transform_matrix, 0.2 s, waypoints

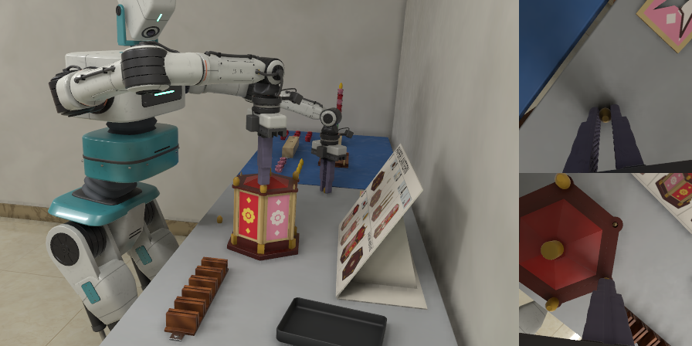R 481 -96 208, 0 0 -100, 70 -71 0, 0. L 509 485 17, 0 0 -100, 85 -53 0, 15. Base. Camera 869 -1168 559, -33 90 -28, 93 36 3
right matrix: 0.713 0.701 -0.003 0.481 0.701 -0.713 0.001 -0.096 -0.001 -0.003 -1.000 0.208; gripper: 0.000
left matrix: 0.531 0.848 0.000 0.509 0.848 -0.531 -0.002 0.485 -0.001 0.001 -1.000 0.017; gripper: 0.015
base: 0.000 0.000 0.000

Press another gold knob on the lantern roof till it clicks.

right matrix: 0.713 0.701 -0.006 0.481 0.701 -0.713 0.000 -0.097 -0.004 -0.004 -1.000 0.192
left matrix: 0.531 0.848 -0.001 0.510 0.848 -0.531 -0.001 0.485 -0.002 0.000 -1.000 0.016; gripper: 0.000
